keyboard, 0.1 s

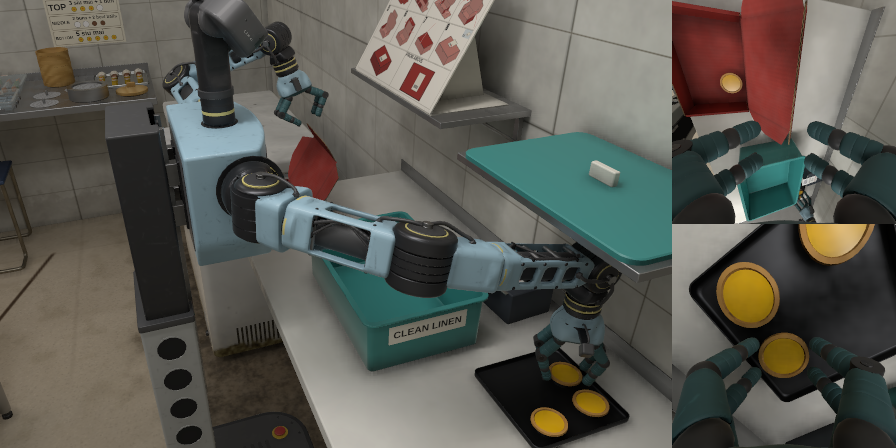R 401 720 754, 0 100 1, -98 0 20, 51, tips 19 -33 131, 19 34 131, -19 34 131, -19 -34 131. L -79 471 1401, 34 94 -2, 88 -31 36, 41, tips 19 28 113, 19 -29 113, -19 -29 113, -19 28 113. Base. Camera 1602, -1 48 87, 100 1 0

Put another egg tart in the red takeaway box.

R> f1 x9 thumb 0 2 0 index 0 -1 0 middle 0 -1 0 ring 0 1 0
